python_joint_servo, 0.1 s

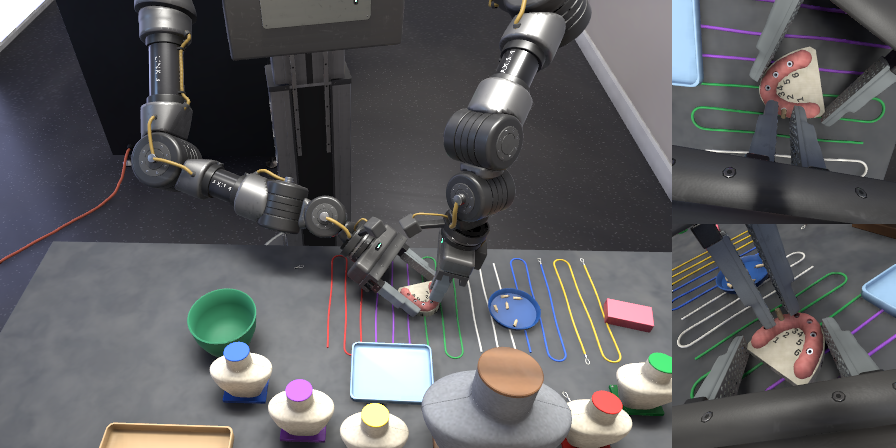R joints 44 12 -72 81 -9 -25 -130, 616 98 18, 59 69 -43, 76 -65 0, 73. L joints 95 10 -128 67 -46 23 -135, 632 118 40, 1 -20 -98, -93 35 -8, 13. Torso joints 775. Camera 1187 -133 759, -71 11 -69, 17 99 -2
right.servo_j([0.775, 0.213, -1.255, 1.419, -0.156, -0.436, -2.260])
right.gripper.move(0.073)
left.servo_j([1.666, 0.166, -2.237, 1.174, -0.794, 0.406, -2.363])
left.gripper.move(0.013)
torso.move(0.775)

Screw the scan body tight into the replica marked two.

right.servo_j([0.776, 0.211, -1.255, 1.415, -0.161, -0.437, -2.258])
right.gripper.move(0.061)
left.servo_j([1.621, 0.190, -2.116, 1.150, -0.906, 0.346, -1.971])
